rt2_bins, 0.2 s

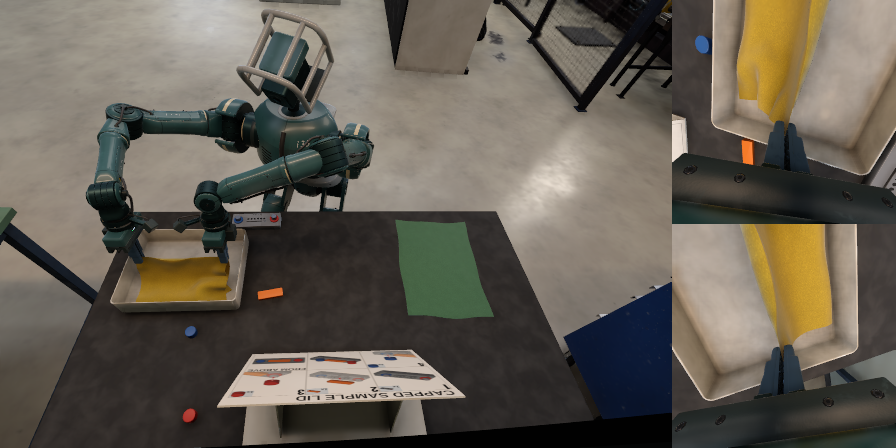R 564 -271 92, 20 6 -98, 93 29 21, 3. L 497 -51 91, 21 6 -98, -93 -29 -22, 3. Base. Camera 874 329 863, -60 -11 -79, -25 97 6

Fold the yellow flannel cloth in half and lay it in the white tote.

0 113 124 114 124 139 128 255 113 123 114 124 139 128 255 128 128 128
